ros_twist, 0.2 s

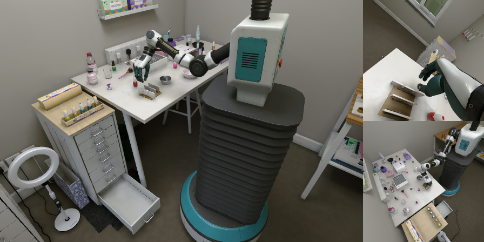R 596 -69 860, 1 10 -100, 17 98 10, 13, tips 15 33 125, 23 61 125, 7 60 126, -10 40 66, -21 39 60. Base. Camera -109 850 1456, 35 -70 -62, -89 -45 1

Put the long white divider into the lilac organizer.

twist: {linear: {x: -0.008, y: -0.011, z: -0.101}, angular: {x: 0.00, y: 0.00, z: 0.00}}
gripper: {position: 0.012}
thumb: {thumb_x: 0.000, thumb_y: 0.000, thumb_z: 0.000}
index: {index_x: 0.000, index_y: 0.000, index_z: 0.000}
middle: {middle_x: 0.000, middle_y: 0.000, middle_z: 0.000}
ring: {ring_x: 0.000, ring_y: 0.000, ring_z: 0.000}
little: {little_x: 0.000, little_y: 0.000, little_z: 0.000}
cmd_vel: {linear: {x: 0.000, y: 0.000}, angular: {z: 0.00}}
